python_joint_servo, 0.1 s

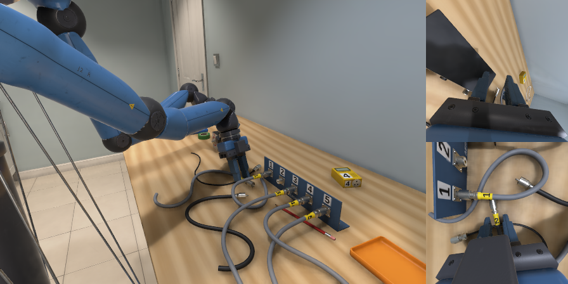R joints -45 45 43 -20 -95 106, 542 132 872, 16 -32 -93, -89 -47 1, 27. L joints 31 8 109 35 -81 -151, 572 359 964, 72 -23 -66, 50 -49 72, 36. Torso joints 695. Base. Camera 351 -590 1262, 13 93 -34, 99 -16 -5
right.servo_j([-0.780, 0.780, 0.759, -0.355, -1.652, 1.857])
right.gripper.move(0.027)
left.servo_j([0.533, 0.131, 1.899, 0.609, -1.416, -2.636])
left.gripper.move(0.036)
torso.move(0.695)
base.move(0.000, 0.000, 0.000)

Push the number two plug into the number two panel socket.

right.servo_j([-0.780, 0.783, 0.753, -0.356, -1.650, 1.858])
right.gripper.move(0.000)
